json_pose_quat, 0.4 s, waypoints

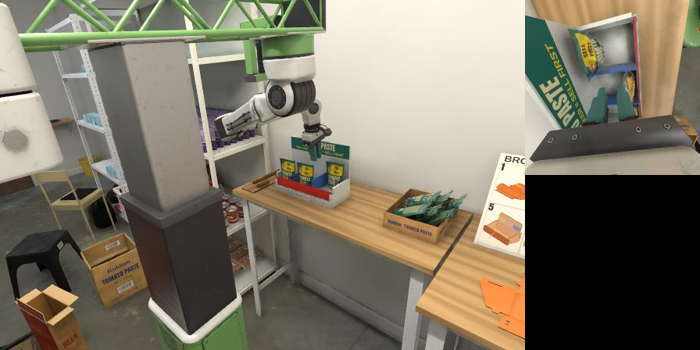R 676 153 191, 14 0 -99, -99 5 -14, 20. Base. Camera -354 -544 631, 65 66 -38, 68 -73 -9
{"arm": {"position": [0.676, 0.153, 0.191], "rotation": [0.051, -0.687, 0.723, -0.051], "gripper": 0.020}, "base": [0.000, 0.000, 0.000]}

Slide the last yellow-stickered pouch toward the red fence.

{"arm": {"position": [0.713, 0.087, 0.192], "rotation": [0.128, -0.678, 0.712, -0.131]}}
